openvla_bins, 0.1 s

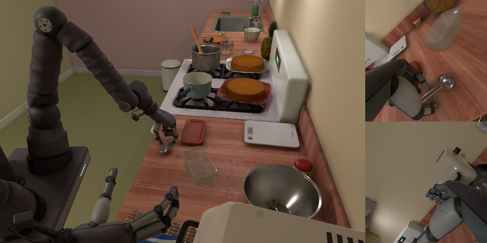R -80 119 526, 41 -62 67, 91 23 -35, 114, tips 15 -24 137, 21 109 141, 4 109 141, -13 110 136, -28 111 118. L -70 87 1146, 3 83 56, -99 -7 16, 14, tips 15 -20 139, 15 -63 140, 6 -35 80, -9 -32 71, -23 -31 62. Camera 721, -3 -83 -56

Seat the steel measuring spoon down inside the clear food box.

128 128 128 128 128 128 255 128 128 128 128 128 128 128 128 128 128 128 128 128 128 128 128 128 128 128 128 128 26 128 126 129 128 130 128 128 128 128 128 128 128 128 128 128
